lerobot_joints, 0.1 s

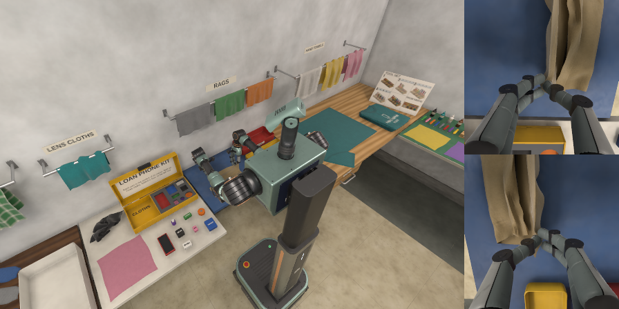R joints 32 -10 67 5 -100 5, 575 -104 857, -3 22 -97, 100 2 -3, 0, tips 0 -8 146, 12 2 148, -12 6 146. L joints 33 -10 67 5 -100 7, 578 102 861, -2 -22 -97, -100 0 3, 0, tips 0 10 145, 12 -3 147, -12 -2 145. Torso joints 763. Base. Camera -405 583 2072, 60 -41 -69, -59 -81 -3
{"right_j1.pos": 32.3, "right_j2.pos": -10.0, "right_j3.pos": 67.4, "right_j4.pos": 4.6, "right_j5.pos": -100.4, "right_j6.pos": 5.3, "right_grip.pos": 0, "right_thumb_x.pos": 0.0, "right_thumb_y.pos": -8.5, "right_thumb_z.pos": 145.7, "right_index_x.pos": 11.5, "right_index_y.pos": 2.1, "right_index_z.pos": 147.5, "right_middle_x.pos": -11.5, "right_middle_y.pos": 6.1, "right_middle_z.pos": 146.1, "left_j1.pos": 32.9, "left_j2.pos": -10.1, "left_j3.pos": 67.0, "left_j4.pos": 4.5, "left_j5.pos": -100.2, "left_j6.pos": 6.5, "left_grip.pos": 0, "left_thumb_x.pos": 0.0, "left_thumb_y.pos": 9.9, "left_thumb_z.pos": 145.2, "left_index_x.pos": 11.5, "left_index_y.pos": -2.7, "left_index_z.pos": 147.4, "left_middle_x.pos": -11.5, "left_middle_y.pos": -1.9, "left_middle_z.pos": 145.2, "t1.pos": 763.5, "forward.pos": 0.0, "left.pos": 0.0, "turn_left.pos": 0.0}

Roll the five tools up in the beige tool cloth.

{"right_j1.pos": 30.4, "right_j2.pos": -9.7, "right_j3.pos": 71.2, "right_j4.pos": 6.2, "right_j5.pos": -103.3, "right_j6.pos": 5.6, "right_grip.pos": 0, "right_thumb_x.pos": 0.0, "right_thumb_y.pos": 8.9, "right_thumb_z.pos": 137.2, "right_index_x.pos": 11.5, "right_index_y.pos": -12.6, "right_index_z.pos": 139.8, "right_middle_x.pos": -11.5, "right_middle_y.pos": -5.5, "right_middle_z.pos": 140.6, "left_j1.pos": 30.8, "left_j2.pos": -10.1, "left_j3.pos": 71.4, "left_j4.pos": 5.7, "left_j5.pos": -103.6, "left_j6.pos": 6.9, "left_grip.pos": 0, "left_thumb_x.pos": 0.0, "left_thumb_y.pos": -5.8, "left_thumb_z.pos": 137.9, "left_index_x.pos": 11.5, "left_index_y.pos": 12.2, "left_index_z.pos": 139.8, "left_middle_x.pos": -11.5, "left_middle_y.pos": 6.9, "left_middle_z.pos": 140.7, "t1.pos": 763.5, "forward.pos": -0.1, "left.pos": 0.0, "turn_left.pos": 0.0}
